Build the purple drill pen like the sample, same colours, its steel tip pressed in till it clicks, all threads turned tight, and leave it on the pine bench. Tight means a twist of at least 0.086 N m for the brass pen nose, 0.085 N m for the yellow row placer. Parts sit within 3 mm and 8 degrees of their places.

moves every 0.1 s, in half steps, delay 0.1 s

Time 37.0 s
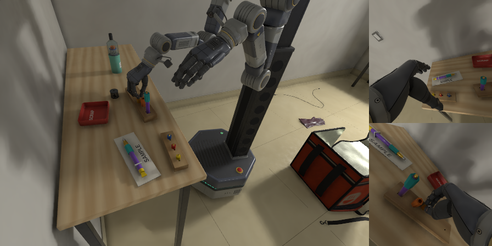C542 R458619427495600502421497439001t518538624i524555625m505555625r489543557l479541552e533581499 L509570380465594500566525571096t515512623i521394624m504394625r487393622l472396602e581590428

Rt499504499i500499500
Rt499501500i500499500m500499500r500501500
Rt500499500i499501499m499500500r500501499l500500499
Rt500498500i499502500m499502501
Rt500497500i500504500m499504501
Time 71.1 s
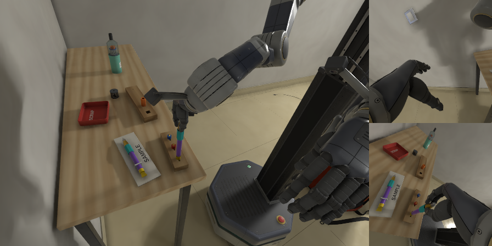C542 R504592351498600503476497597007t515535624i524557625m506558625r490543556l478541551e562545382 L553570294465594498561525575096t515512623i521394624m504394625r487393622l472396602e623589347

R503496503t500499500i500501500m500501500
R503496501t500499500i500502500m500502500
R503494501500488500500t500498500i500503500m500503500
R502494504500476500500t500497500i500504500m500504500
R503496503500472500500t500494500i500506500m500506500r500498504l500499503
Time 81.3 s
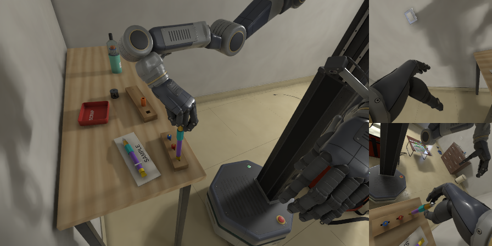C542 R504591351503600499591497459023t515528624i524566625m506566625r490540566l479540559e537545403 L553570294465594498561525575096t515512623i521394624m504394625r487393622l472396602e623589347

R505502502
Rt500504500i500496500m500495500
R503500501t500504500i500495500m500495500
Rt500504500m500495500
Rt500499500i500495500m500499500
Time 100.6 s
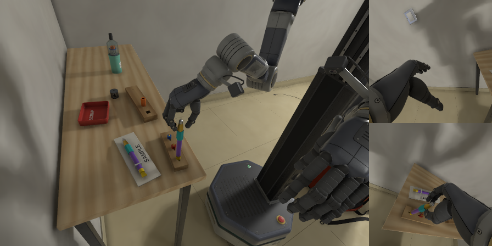C542 R504592351497600499408497462023t514528624i524566626m507567625r490541566l479539559e577581410 L553570294465594498561524575096t515512623i521394624m504394625r487393622l472396602e623590346

R500498504500394500500
R499498503498394501500
R499498503497394499500
R499498503499394498500e434466483
R498498501500394500500
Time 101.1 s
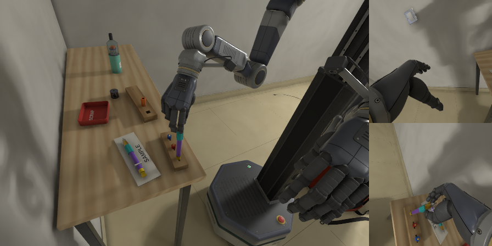C542 R504592351499600497482497402023t514528624i524566626m507567625r490541566l479539560e565577412 L553570294465594498561525575096t515512623i521394624m504394625r487393622l472396602e623590346

R498498501500394500500
R499498503500394500500
R499496503500398500500
R501496502500404500500
R501498502500416500500
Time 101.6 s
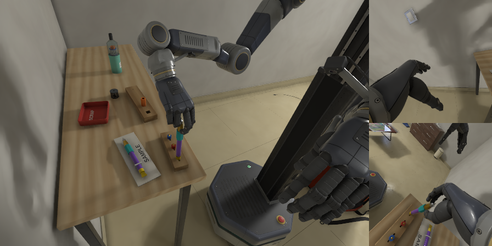C542 R504592351502600498571497430023t514528624i524566626m507567625r490541566l479539560e543558407 L553570294465594498561525575096t515512623i521394624m504394625r487393622l472396602e623589347

R502500504500430500500
R503500503500452500500
R503498503
R503498503500496500500
R502500504
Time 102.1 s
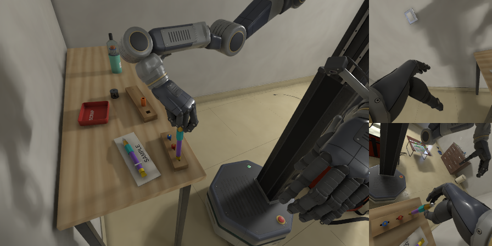C542 R504592351503600499592496460023t514528624i524566626m507567625r490541566l479539560e537545403 L553570294465594498561524575096t515512623i521394624m504394625r487393622l472396602e623589347

hold
hold
Rt501504500i500494500m500495500
R503500501
R501502502t500504500i500494500m500495500
Rt500503501i500494500m500495500
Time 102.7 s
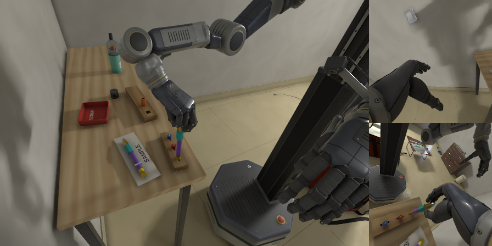C542 R503592351503600499591496460015t515531624i524561626m507562625r490541566l479539560e536545403 L553570294465594498561524575096t515512623i521394624m504394625r487393622l472396602e623589347

Rt500503500i500494500m500495500
Rt500502500i500493500m500494500
R503500503500506500500t500504499i500497499m499498499
R503502503500512500500t501511497i499496498m499497498r500500499l500500499
R503504503500520500500t502517495i498495497m499495497r500500497l501500497
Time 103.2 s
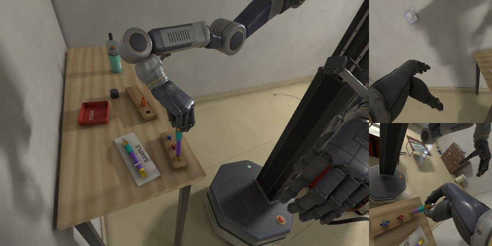C542 R503592351503600499590496457010t515531625i524555626m506558626r490541566l479539560e537547404 L553570294465594498561524575096t515512623i521394624m504394625r487393622l472396602e623589347

R503502503500526500500m500494497
R502502504500528500500t502512497r500500497l501501497
R502504504498534501500t502513496i499493498r500500497l501500497
R503504503498556501500t502514495i499493497m500493497l500500498
R503504503500582500500t503515495r500500497l500500498e562578517
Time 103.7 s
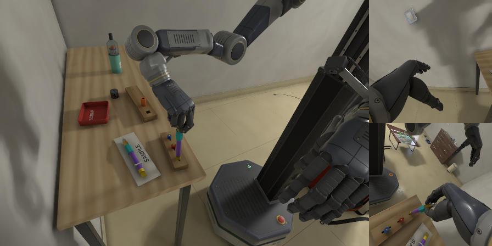C542 R503593351502600497574496433008t514534624i524556625m506559625r490541561l479539555e544559408 L553570294465594498561524575096t515512623i521394624m504394625r487393622l472396602e623589347

R503504503502596499500i498493497l500500498
R504504505500602500500m499492497r500501497l500501498
R506504504500606500500
R505504502499606498500
R503504501500606500500r499501498l500501499
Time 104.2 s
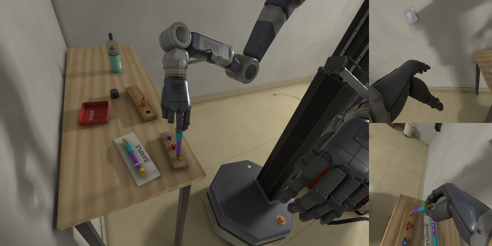C542 R504593351500600497491497400007t514534624i524555625m506559625r490541558l479540552e565578413 L553570294465594498561524575096t515512623i521394624m504394625r487393622l472396602e623589346

R503504501500606500500
R503504501500604500500e556516498
R503504501500604500500
R503504501500606500500
R502504499500606500500
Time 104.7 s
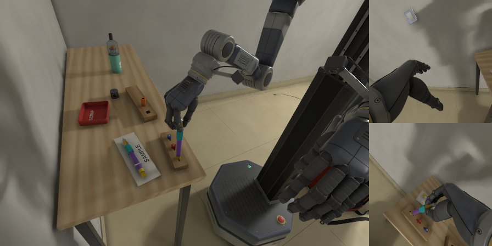C542 R504593351497600498412497452007t514534624i524555625m506559625r490542556l478541551e577581411 L553570294465594498561525575096t515512623i521394624m504394625r487393622l472396602e623589346

R502504499502606499500
R502504499502606499500
R502504499503606501500
R501504502503606501500
R501504502502604499500
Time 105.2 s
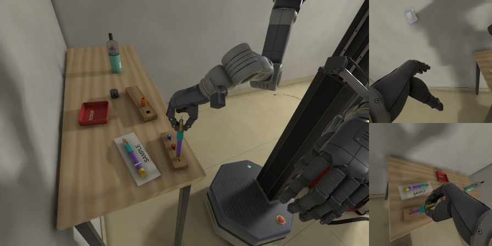C542 R504593351497600501412497547007t514534624i524555625m506559625r490542556l478541551e575568393 L553570294465594498561525575096t515512623i521394624m504394625r487393622l472396602e623589347

R501502502500600500500
R502502504500586500500
R502502504501570497500
R503502503501546497500
R503502503500520500500
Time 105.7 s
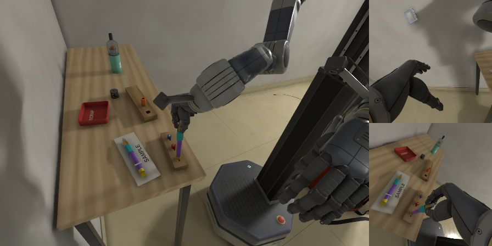C542 R504593351498600503467497594007t514534624i524555625m506559625r490542556l478541551e565549382 L553570294465594498561525575096t515512623i521394624m504394625r487393622l472396602e623589347

hold
hold
hold
R503500503t503511496i499495498m500494497r500501500
Rt501504499i500498499m500498499
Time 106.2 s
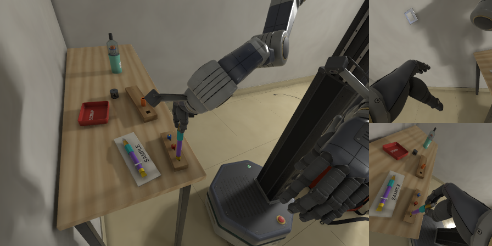C542 R504593351498600503476496597007t514534624i524556625m506559625r490542556l478541551e562546382 L553570294465594498561524575096t515512623i521394624m504394625r487393622l472396602e623589347

R501498502t500499500i500501500m500501500r500499500
R501496502500498500500t500498500i500502500m500502500r500499500
R502496504500488500500t500497500i500503500m500503500
R503494503500476500500t500496500i500504500m500504500
R503494503500470500500t500495500i500508500m500506500r500498502l500499502
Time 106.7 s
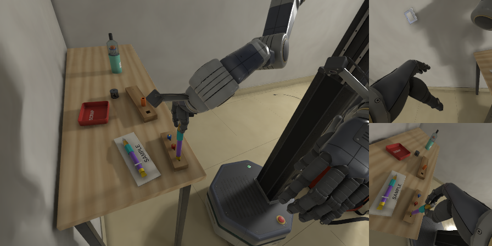C542 R504592351499600503467497594015t514531624i524559625m506562625r490542556l478541551e565549382 L553570294465594498561524575096t515512623i521394624m504394625r487393622l472396602e623589347

R503496503500466500500t501497500m500504500r500499506l501498506
R502500504500444500500
R502500504500418500500r500500504l500499503e548580545
R503498503500402500500r500500502l500500502
R503498503501396502500r500500502l500500502
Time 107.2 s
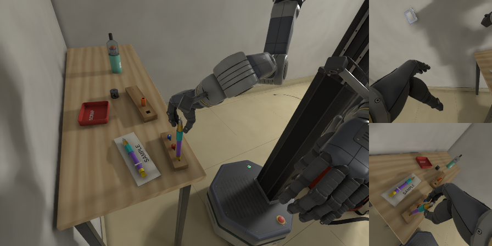C542 R504592351498600502418497557023t515528624i524566625m506566625r490540563l478539557e575567392 L553570294465594498561524575096t515512623i521394624m504394625r487393622l472396602e623589347

R502498504501394502500r500500502
R502498504500396500500r500500502l501500502
R500498504500396500500r500500502
R500498504500394500500
R500498504498394501500
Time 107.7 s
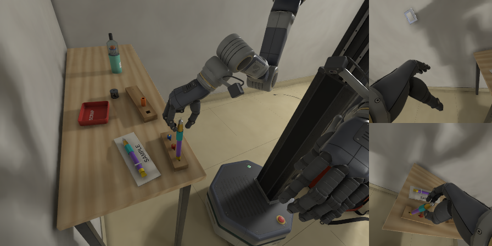C542 R504592351497600500404497472023t515527624i524566625m506566625r490540566l479539560e578579408 L553570294465594498561524575096t515512623i521394624m504394625r487393622l472396602e623589347

R500498504498394501500
R500498504500394500500
R499498503499394498500
R499498503499394498500e433466481
R497498503500394500500
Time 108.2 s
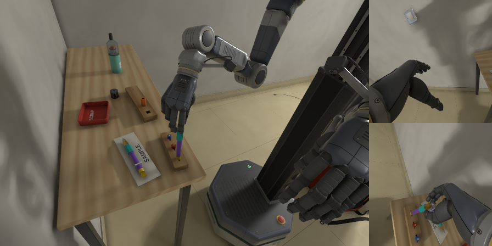C542 R504592351499600497472497404023t515527624i524566625m506566625r490540566l479539560e569579413 L553570294465594498561525575096t515512623i521394624m504394625r487393622l472396602e623589347

R498498501500394500500
R499498503499394498500
R499498503499398498500
R499498503500404500500
R501498502501416502500
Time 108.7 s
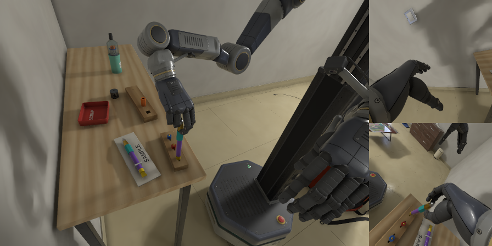C542 R504592351502600497565496424023t515527624i524566625m506566625r490540566l479539560e547563408 L553570294465594498561525575096t515512623i521394624m504394625r487393622l472396602e623589347

R503498501500430500500
R503498503500452500500
R503498503500478500500
R503500503
hold
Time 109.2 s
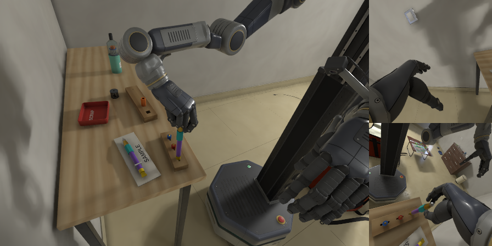C542 R504592351503600499592497460023t515527624i524566625m506566625r490540566l479539560e536544403 L553570294465594498561525575096t515512623i521394624m504394625r487393622l472396602e623589347

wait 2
Rt500504500i499497500m500496500
R503500501i499496500m500495500
Rt500504500i500496500m500495500
R501500502t500504500i500496500m500495500
Ri500496500m500495500
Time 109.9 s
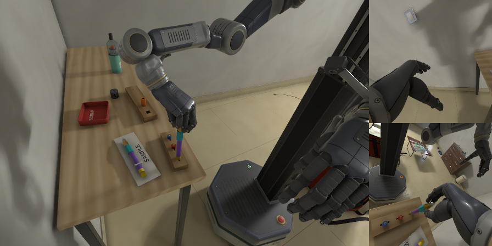C542 R504592351503600499592497460015t515532624i524562625m506561625r490540566l479539560e536544403 L553570294465594498561524575096t515512623i521394624m504394625r487393622l472396602e623589347

R502500504498502501500t500504500i500496500m500495500
R503500503498506501500t500499500i500495500m500499500
R503502503500512500500t501505498i500498499m500498498r500500499l500500499
R503502503500520500500t501512496i499497498m500495497r500500497l500500497
R502502504500526500500t502515495i499496498
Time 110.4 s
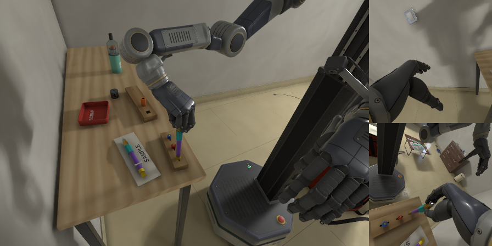C542 R503592351503600498590497456011t515532624i524558626m506558625r490540566l479539560e537547404 L553570294465594498561525575096t515512623i521394624m504394625r487393622l472396602e623589347

R502502504500528500500t501510497i499496498r500500497l501500497
R502504504500532500500t502510497i499495498r500500497l501501497
R503504503500556500500t502510497i498494498m500495498
R503502503500582500500t502513496i498493498m500494497r500500497l500500498
R504502505500596500500r500500497l500500498e578582519
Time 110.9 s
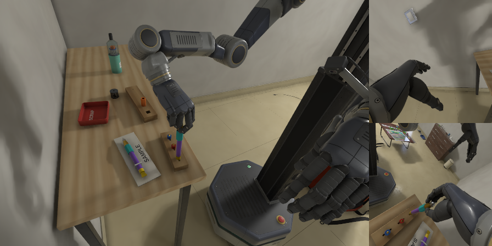C542 R503593351502600497563497423008t514535623i524559625m506557625r490540561l479540555e547564409 L553570294465594498561524575096t515512623i521394624m504394625r487393622l472396602e623589347

R504504505500602500500l500500498
R503504503500604500500t503513496r500501498l500501498
R503504503500606500500
R503504503500606500500
R504502500500606500500m499494498r500501499l500501499
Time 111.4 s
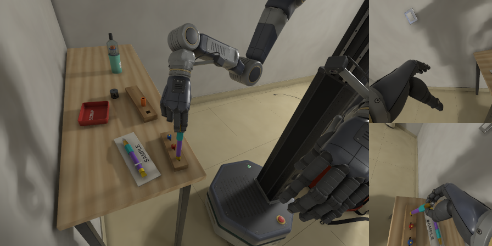C542 R504593351499600497482497402008t515535623i524559625m507557624r490541558l479540552e565578413 L553570294465594498561525575096t515512623i521394624m504394625r487393622l472396602e623590346

R504502500500604500500
R502504499500604500500e544504485
R502504499501606502500m500495498r499501499
R504504498503606501500
R502504499502606499500
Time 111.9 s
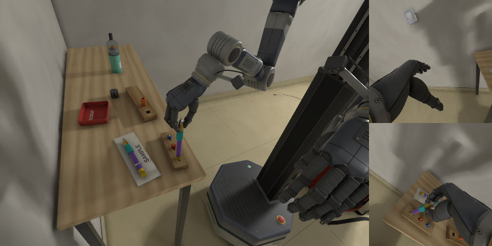C542 R504593351497600498404496471007t515535623i524559625m506557625r490542556l478541551e578580409 L553570294465594498561525575096t515512623i521394624m504394625r487393622l472396602e623589347

R502504499502606499500
R502504499502606499500
R502502499502604499500
R501502502502602499500
R501504502502598499500
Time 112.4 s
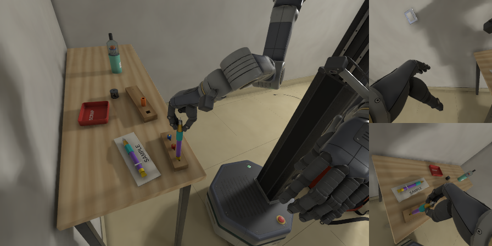C542 R504593351497600501423497563007t515535623i524559625m506557625r490542556l478542551e573563390 L553570294465594498561525575096t515512623i521394624m504394625r487393622l472396602e623589347

R501502502502586499500
R503502503502570499500
R503502503502546499500
R503502503500520500500
hold
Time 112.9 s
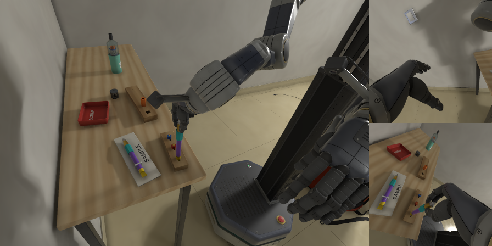C542 R504593351498600504475496597007t515535623i524559625m506557625r490542556l478542551e562545382 L553570294465594498561525575096t515512623i521394624m504394625r487393622l472396602e623589347

hold
hold
R503500501t501509497i499494498m500497498
Rt500503500i500498500m500499500
R502498504t500499500i500501500m500501500
R502496504499498498500t500498500i500502500m500502500
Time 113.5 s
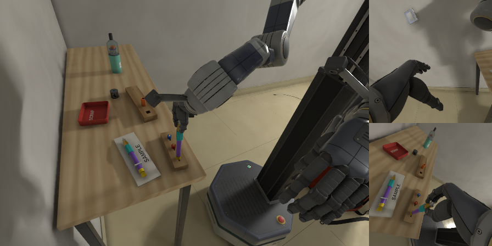C542 R504593351498600503476496597009t515534624i524560625m506557625r490542556l478542551e563546382 L553570294465594498561524575096t515512623i521394624m504394625r487393622l472396602e623589347

R503496501499486498500t500497500i500504500m500503500
R503494501500476500500t500496500i500505500m500505500
R503494503501472502500t500495500m500507500r500498503l500499504
R503496503500466500500r500498506l500499503
R503500503500442500500r500499505l501497504
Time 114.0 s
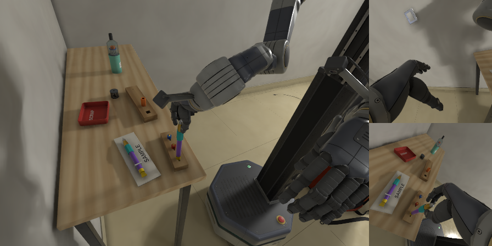C542 R504592351498600503456497590022t515528624i524566625m506565625r490540559l478541554e568553384 L553570294465594498561524575096t515512623i521394624m504394625r487393622l472396602e623589347

R502500504500418500500r500500503l501499504
R504498505500404500500r500500502l501499504e545584559
R503498503500396500500r500500502
R502498504501394502500r500500502
R500498504501394502500r500500502l500500501
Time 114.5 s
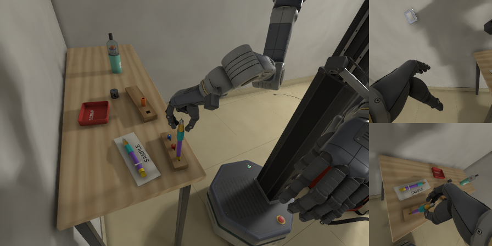C542 R504592351497600501402497521023t515528624i524566625m506566625r490540564l479539559e578575400 L553570294465594498561524575096t515512623i521394624m504394625r487393622l472396602e623589346

R500498504500394500500r500500502
R500498504500394500500
R500498504498394501500
R500498504498394501500
R500498504500396500500
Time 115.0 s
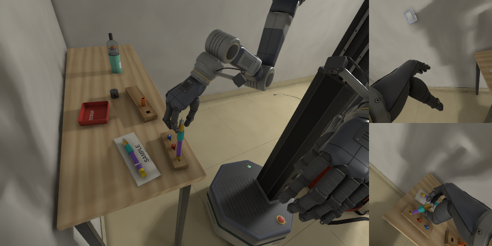C542 R504592351497600498430497429023t515528624i524566625m506566625r490540566l478539559e575581413 L553570294465594498561525575096t515512623i521394624m504394625r487393622l472396602e623589346

R499498503500394500500
R499498503499394498500e433466481
R497498503499394498500
R498498501499394498500
R499498503500394500500
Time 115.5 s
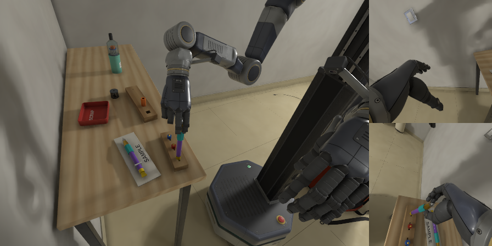C542 R504592351500600497512497401023t515528624i524566625m506566625r490540566l478539559e561575411 L553570294465594498561525575096t515512623i521394624m504394625r487393622l472396602e623590346

R499496503500398500500
R501496502500404500500
R501498502500416500500
R501500502500430500500
R503500503500452500500
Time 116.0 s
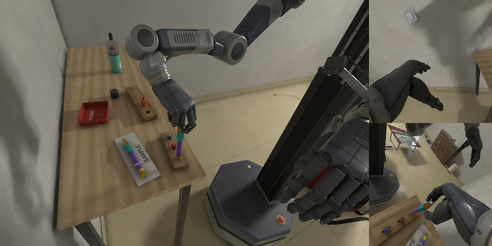C542 R503592351503600499584497446023t515528624i524566625m506566625r490540566l478539559e540554405 L553570294465594498561525575096t515512623i521394624m504394625r487393622l472396602e623590347

R503498503498478501500
hold
hold
hold
hold
R505502502t500503500i500496500m500497500
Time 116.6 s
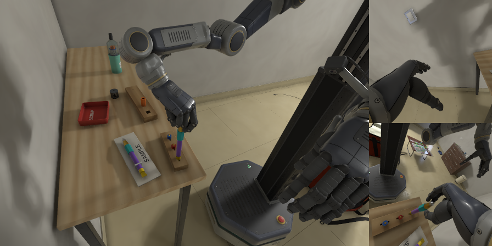C542 R503592351503600498592497460023t515528624i524566625m506566625r490540566l478539559e537545403 L553570294465594498561525575096t515512623i521394624m504394625r487393622l472396602e623590347

Ri500495500m500496500
R505500502t500503501i500495500
Rt500503501i500495500m500496501
R503500503t500503500i500495500m500496500
Rt500505500i500495500m500495500
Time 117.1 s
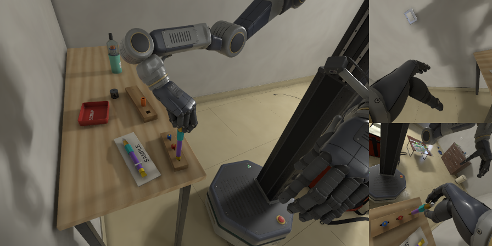C542 R504592351503600498592497460015t515531625i524560625m506562625r490540566l478539559e537546403 L553570294465594498561524575096t515512623i521394624m504394625r487393622l472396602e623590347

R502502504500506500500i500494500m500495500
R502502504500512500500t500502500i499498500m501500500
R502502504500520500500t501508497i499497498m500498498r500500499l501500499
R502504504500526500500t502514495i498495497m500495497r500500497l501500497
R502504504500528500500t503517494i498493497m499493497
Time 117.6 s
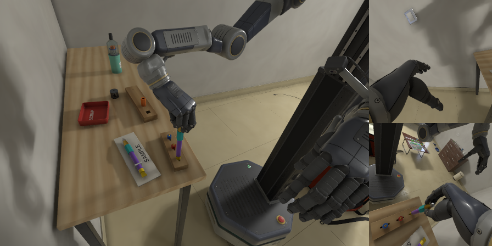C542 R504593351503600498586497450009t514533624i524557626m506559625r490540565l479539559e539552405 L553570294465594498561524575096t515512623i521394624m504394625r487393622l472396602e623590347

R503504503500534500500t503515495r500500497
R503504501500558500500r500500497l501501497
R503502503500586500500i498492497
R502502504500600500500r500500497e578580519
R502504504500604500500r500501497l500500498
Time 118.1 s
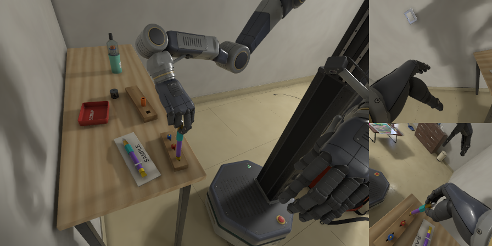C542 R504593351501600497547497412008t514535624i523557625m506559625r490540560l479540554e552569410 L553570294465594498561524575096t515512623i521394624m504394625r487393622l472396602e623590346

R503504503500606500500
R503502503500606500500
R503502501500604500500m500493497r500501498l500501498
R503504501500604500500
R503504501500606500500e556514498
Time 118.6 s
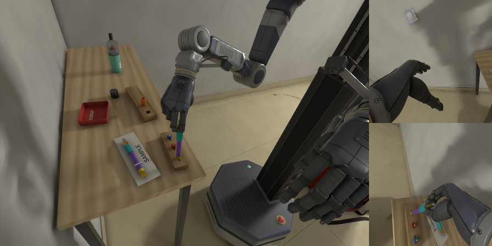C542 R504593351499600497452497412008t514535624i523556625m506559625r490541557l479540552e572581414 L553570294465594498561524575096t515512623i521394624m504394625r487393622l472396602e623590346

R503502501500606500500r499501499l500501499
R503504501500606500500
R502504499503606501500
R502502499503606501500
R502502499502606499500
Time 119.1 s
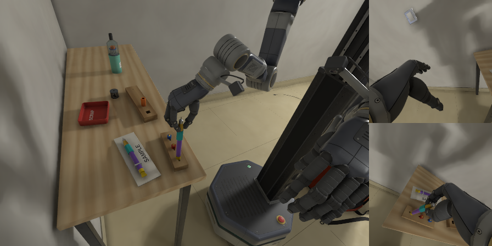C542 R504593351497600499402497482008t514535624i523556625m506558625r490542556l478542551e578579408 L553570294465594498561525575096t515512623i521394624m504394625r487393622l472396602e623589347

R500504500500606500500
R501502502502606499500
R503502501502602499500
R501502502502598499500
R502502504502584499500
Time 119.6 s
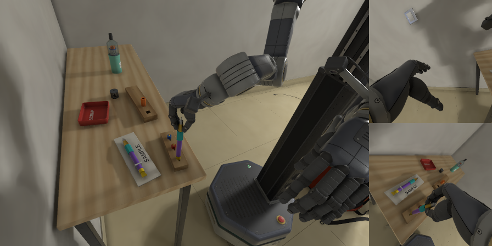C542 R504593351498600502430497572008t514535624i523556625m506558625r489542556l478542551e573563389 L553570294465594498561525575096t515512623i521394624m504394625r487393622l472396602e623589347

R503502503502568499500
R503502503500542500500
R503502503500518500500
hold
hold
